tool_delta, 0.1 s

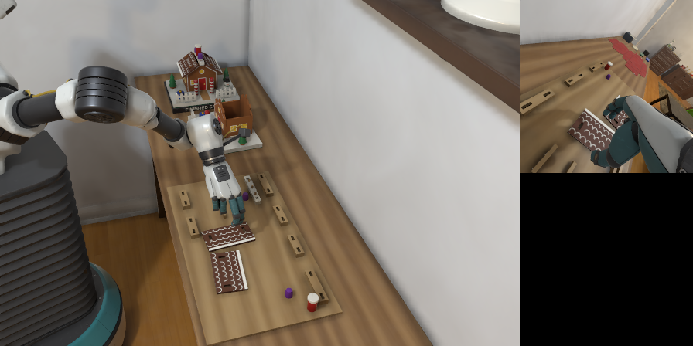R -49 871 980, 3 100 1, 46 0 -89, 68, tips 15 5 124, 23 88 125, 6 88 125, -10 41 66, -22 39 59. Base. Camera 955, 2 60 80, 100 -3 0

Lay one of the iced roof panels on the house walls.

R488512524500498510500t500500500i500500500m500500500l500500499 B500500500
